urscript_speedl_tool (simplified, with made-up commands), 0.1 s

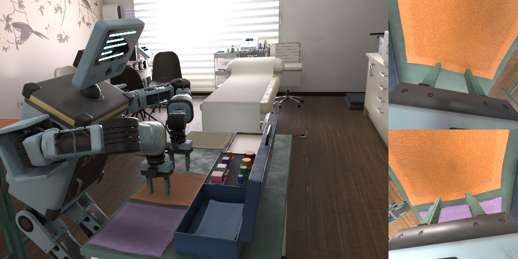R -171 610 1112, 0 100 0, 95 0 -32, 57. L -100 610 1315, -1 100 1, -95 -1 32, 57. Base. Camera 654, -2 32 95, 100 7 0

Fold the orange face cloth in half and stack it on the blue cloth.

right: speedl(in_tool([0.001, 0.001, 0.058, 0.00, 0.00, 0.00]), a=5)
right: rq_move(124)
left: speedl(in_tool([0.000, 0.000, 0.058, 0.00, 0.00, 0.00]), a=5)
left: rq_move(123)
set_base([0.000, 0.000, 0.00])
